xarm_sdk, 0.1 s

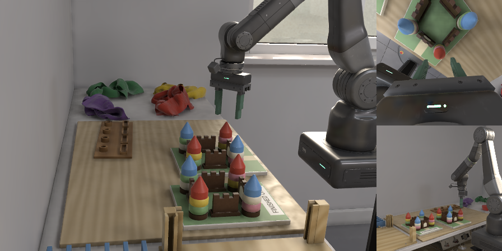R 433 -62 966, 0 0 -100, 71 -71 0, 56. Base. Camera 796 1190 1339, -18 -93 -31, -98 18 4
arm.set_servo_cartesian([432.6, -61.6, 966.3, 180.0, 0.0, 45.1])
arm.set_gripper_position(436)
base.move(0.0, 0.0, 0.0)

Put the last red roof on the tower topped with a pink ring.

arm.set_servo_cartesian([418.9, -58.9, 1009.5, 180.0, 0.0, 45.1])
arm.set_gripper_position(672)
